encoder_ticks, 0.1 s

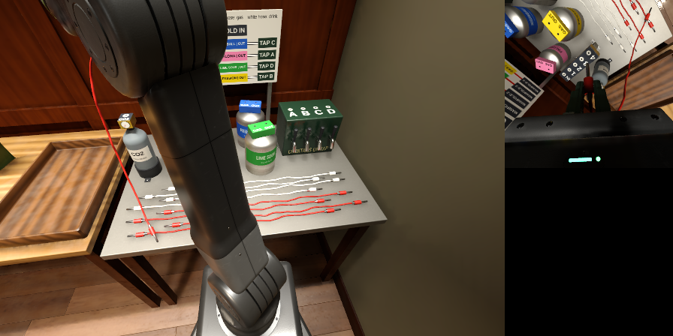R joints -45 21 51 -10 98 -16, 485 278 512, 24 -1 -97, -83 52 -21, 14. Torso joints 403. Base. Head -2 45. Camera -88 -2 697, 71 -3 -71, -4 -100 0
1537,2282,2632,1930,3165,1867,14,403,0,0,2048,2020,2560

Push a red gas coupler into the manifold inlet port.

1510,2333,2573,1938,3137,1932,0,403,0,0,2048,2020,2560
